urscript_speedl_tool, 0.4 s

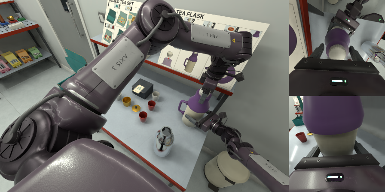R 287 608 418, -56 20 80, 82 0 57, 99. L 292 458 415, 0 100 0, -52 0 -86, 84. Base. Head 41 48. Camera 700, 0 75 67, 100 0 0

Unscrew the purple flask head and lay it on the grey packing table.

speedl(in_tool([0.000, 0.000, 0.000, 0.00, 0.00, 0.00]), a=5) # right
rq_move(47) # right
speedl(in_tool([-0.001, 0.000, -0.001, -0.01, 0.00, -0.01]), a=5) # left
rq_move(118) # left
set_base([0.000, 0.000, 0.000])
set_head([0.00, 0.00])
